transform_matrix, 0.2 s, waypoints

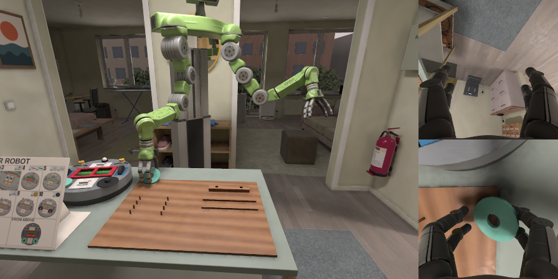R 238 -449 37, 5 -4 -100, -76 64 -6, 67, tips 19 -42 147, 18 41 147, -18 41 147, -18 -41 146. L 551 454 265, 41 -14 -90, 32 95 0, 126, tips 18 74 147, 18 -74 147, -18 -74 147, -18 74 147. Base. Camera 1123 -725 506, -77 55 -31, 59 81 -1
right matrix: -0.644 -0.764 0.050 0.238 -0.765 0.643 -0.037 -0.449 -0.004 -0.062 -0.998 0.037; gripper: 0.067; thumb: 0.019 -0.042 0.147; index: 0.018 0.041 0.147; middle: -0.018 0.041 0.147; ring: -0.018 -0.041 0.146
left matrix: -0.852 0.324 0.412 0.551 0.291 0.946 -0.142 0.454 -0.436 -0.001 -0.900 0.265; gripper: 0.126; thumb: 0.018 0.074 0.147; index: 0.018 -0.074 0.147; middle: -0.018 -0.074 0.147; ring: -0.018 0.074 0.147
base: 0.000 0.000 0.000

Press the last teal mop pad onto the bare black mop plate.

right matrix: -0.644 -0.763 0.051 0.238 -0.765 0.643 -0.038 -0.449 -0.004 -0.063 -0.998 0.037; thumb: 0.019 -0.041 0.147; index: 0.018 0.042 0.147; middle: -0.018 0.042 0.147; ring: -0.018 -0.042 0.146
left matrix: -0.851 0.324 0.412 0.550 0.292 0.946 -0.141 0.454 -0.436 0.000 -0.900 0.265
